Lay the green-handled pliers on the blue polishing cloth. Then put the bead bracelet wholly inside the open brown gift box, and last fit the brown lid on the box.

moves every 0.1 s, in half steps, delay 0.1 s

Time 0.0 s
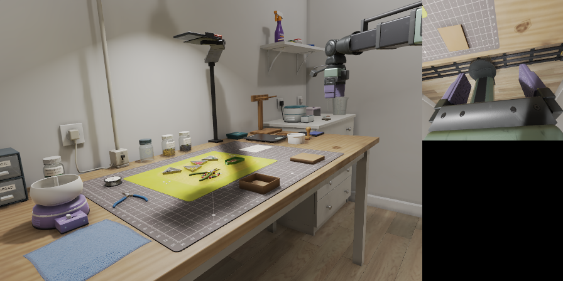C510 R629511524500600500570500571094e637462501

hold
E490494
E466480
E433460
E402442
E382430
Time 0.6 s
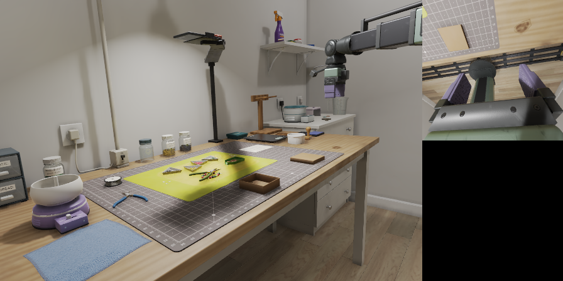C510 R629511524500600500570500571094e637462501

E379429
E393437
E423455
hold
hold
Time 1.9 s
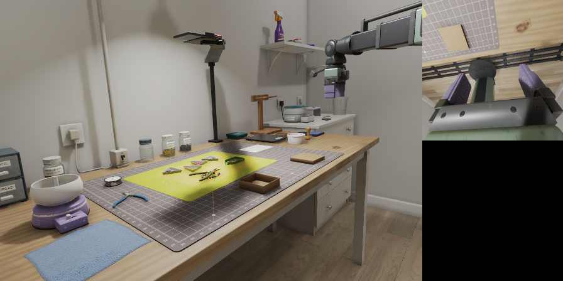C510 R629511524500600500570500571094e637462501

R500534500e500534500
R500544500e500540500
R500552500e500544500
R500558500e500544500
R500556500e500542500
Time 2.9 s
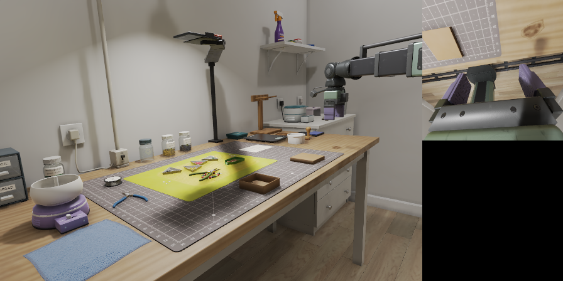C510 R629534524500600500570500571094e637484501

R500558500e500542500
R500556500e500542500
R500556500e500542500
R500556500e500542500
R500554500e500542500
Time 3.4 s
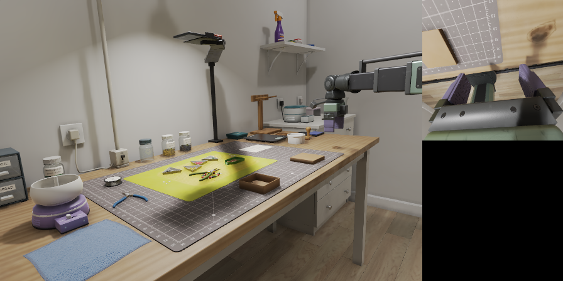C510 R629548524500600500570500571094e637499501

R500548500e500544500
R500536500e500536500
R500520500e500520500
hold
hold
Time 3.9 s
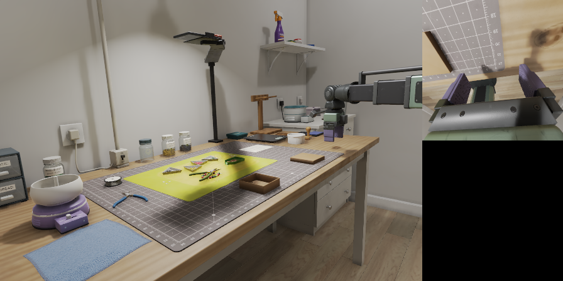C510 R629555524500600500570500571094e637507501

hold
hold
R476500493500496500460
R448500481500492500460
R421500472500488500460
R402500465500486500460
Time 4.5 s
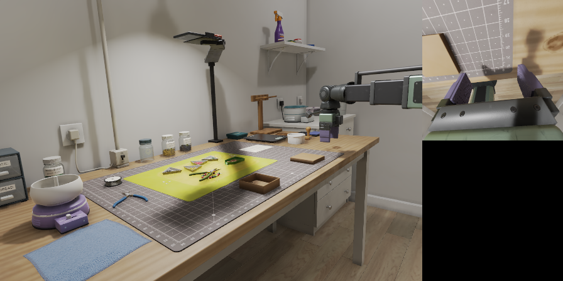C510 R619555521500600500566500575074e628507498

R392500462500484500460
R391500461500482500464
R391500461499482502500
R390500463499484502500
R390500463499484502500
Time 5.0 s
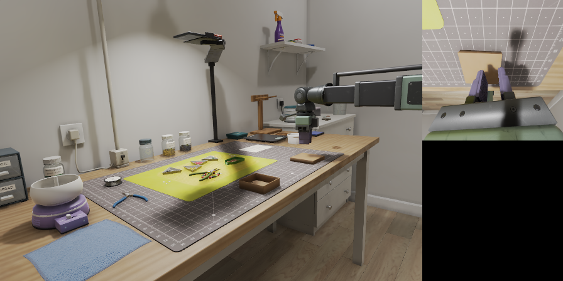C510 R592555511500600500554500584024e608507491

R391500461500482500500
R391500461500482500500
R390500463499484502500
R390500463499484502500
R391500461499482502500
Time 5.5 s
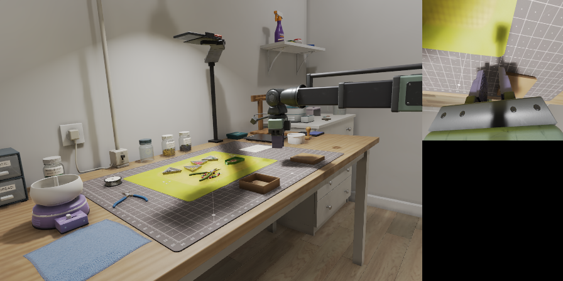C510 R558555500501600500539500592024e576507482

R391500461499482502500
R390500463501484503500
R390500463502484501500
R391500461500482500500
R391500461499482502500
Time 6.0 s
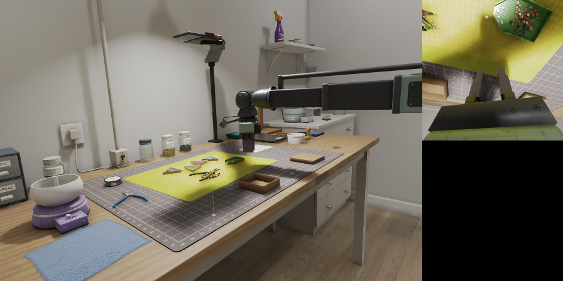C510 R528555489500600501523499597024e548507475

R390500463499484502500
R391500464500484500500
R391500461500484500500
R391500461499484502500
R396500464499484502500
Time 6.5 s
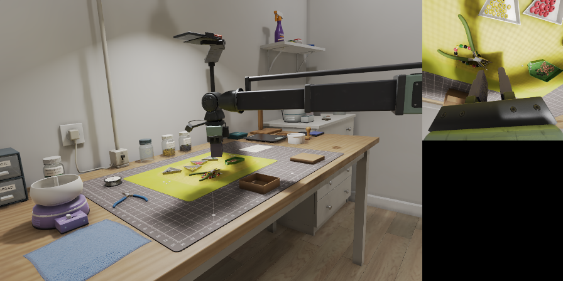C510 R498555479500600500508500600024e519507467

R415500471500486500500
R439500478500490500500
R468500491
hold
hold
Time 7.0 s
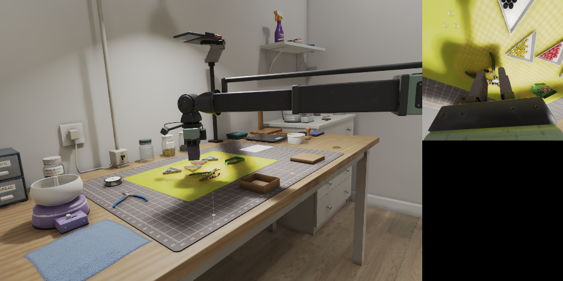C510 R484555474501600500500500600024e506507463

hold
hold
R500510500e503510499
R500526500e503526499
R500542500e503538499
R500550500e501544498
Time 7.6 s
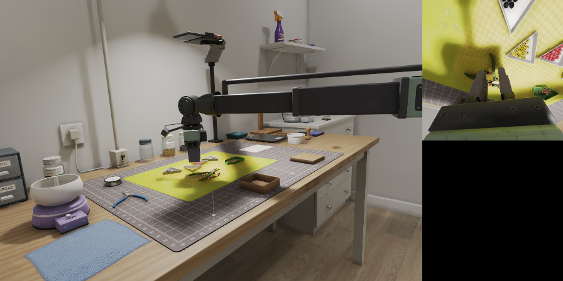C510 R484558474500600500500500600024e506509463

R500552500e501544498
R500548500e501542498
R500536500e501536498
R500518500e500518500
hold
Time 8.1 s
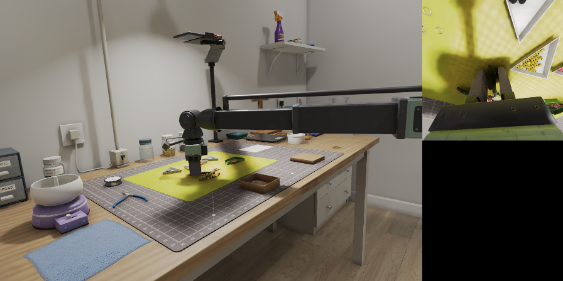C510 R484570474500600500500500600024e506521463

hold
hold
hold
R500500500500500500476
hold
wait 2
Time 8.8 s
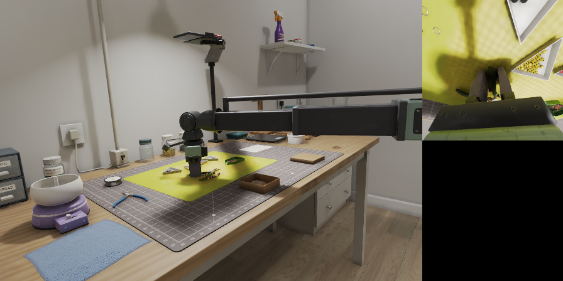C510 R484570474500600500500500600011e506521463

hold
hold
hold
hold
R500494500
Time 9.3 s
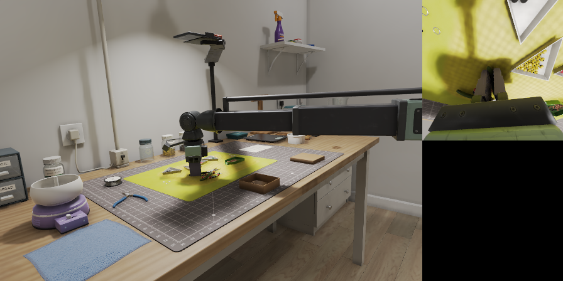C510 R484570474500600500500500600009e506521463

R500482500e500482500
R500466500e500468500
R500454500e500458500
R500450500e500456500
R500454500e501456498
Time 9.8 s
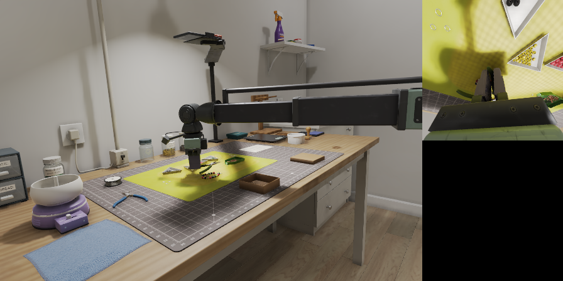C510 R484562474500600500500500600009e506515463

R500466500e501466498
hold
hold
hold
hold
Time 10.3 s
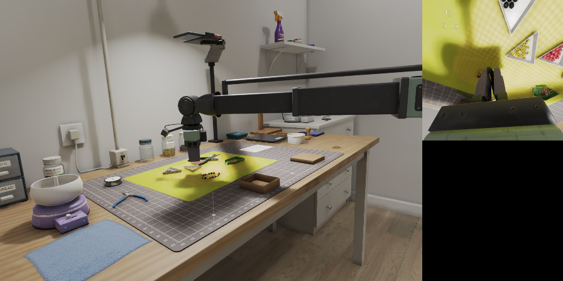C510 R484557474500600500500500600009e506508463

R500500496
R499498478499500502500
R497498454500500504500
R497500426500500504500
R497500407500498504500
R494500399499498506500
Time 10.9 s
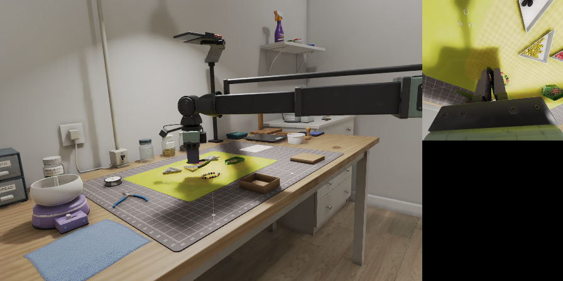C510 R483557464498600500500500600009e507508455

R496500397499500506500
R496500397499500506500
R495500402499500506500
R496498421
R498500445499500502500
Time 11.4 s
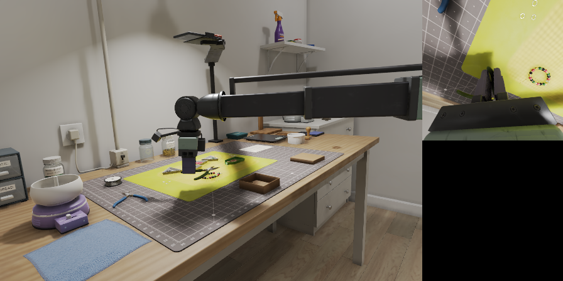C510 R481557436492600500500500600009e509508430

R498500471
R501500491499500502500
hold
hold
hold
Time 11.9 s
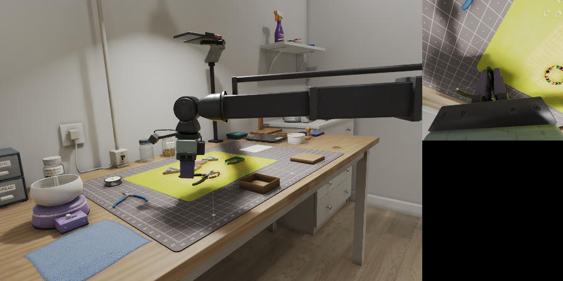C510 R481557429490600499500501600009e510508423

B500506500
B500516500
B500528500
R498500499 B500538500
B500547500
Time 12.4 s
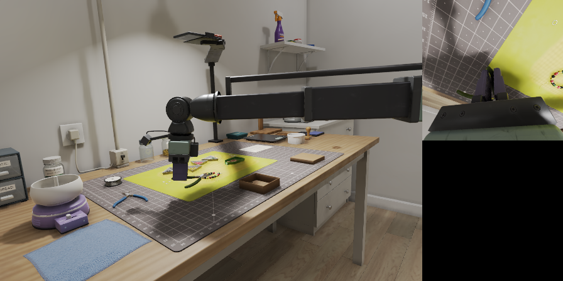C510 R475557423490600499500501600009e505508419

B500554500
B500559500
B500563500
B500565501
B500564501
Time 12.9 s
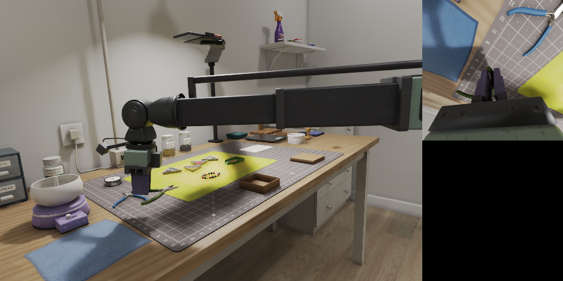C510 R450557397490600499500501600009e479508391

B500561500
B500556500
B500550500
B500542500
B500533500
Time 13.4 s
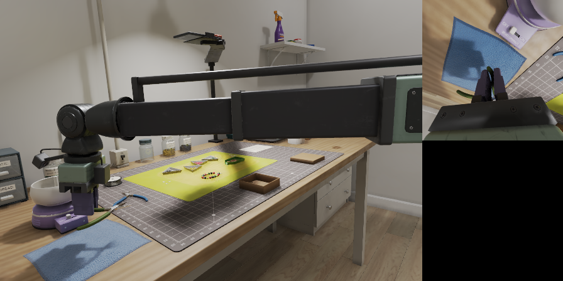C510 R431557377491600499500501600009e461508373

B500522500
B500511500
hold
hold
hold
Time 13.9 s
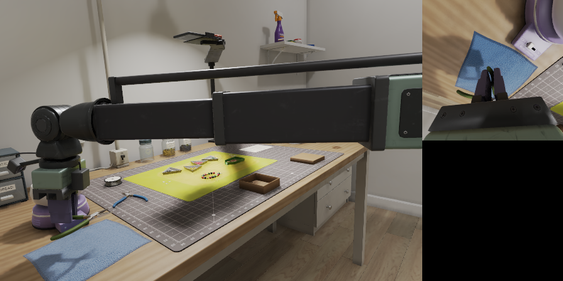C510 R425557371490600499500501600009e453508366

hold
hold
R500506500
R500520500e500520500
R500536500e500534500
R500546500e500542500
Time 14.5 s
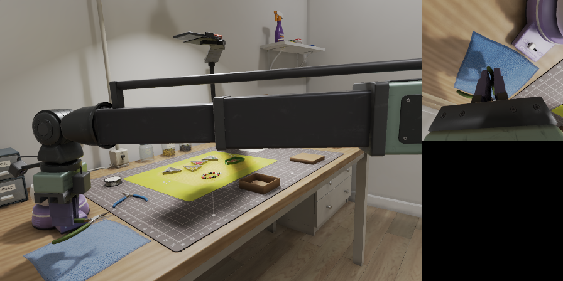C510 R425561371490600499500501600009e454512366

R500550500e500544500
R500546500e500544500
R500534500e500534500
hold
hold
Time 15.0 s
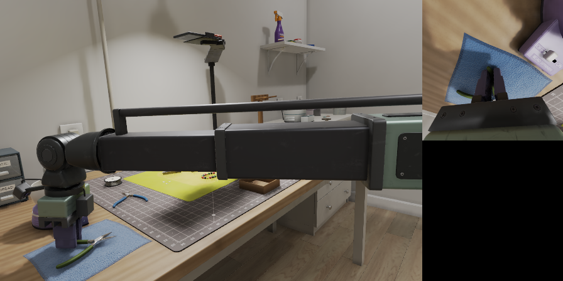C510 R425571371490600499500501600009e454522366

hold
R500500500
hold
R500502500500500500515
hold
R500500500
hold
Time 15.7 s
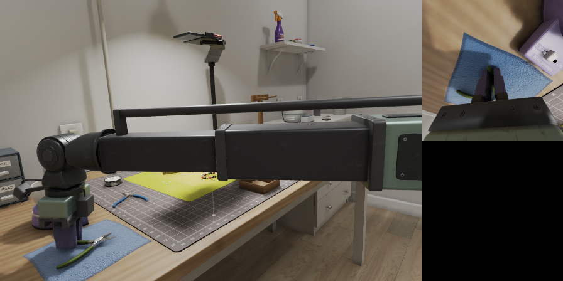C510 R425571371490600499500501600009e454522366

hold
hold
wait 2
R500494500
R500482500e500482500
R500466500e500468500
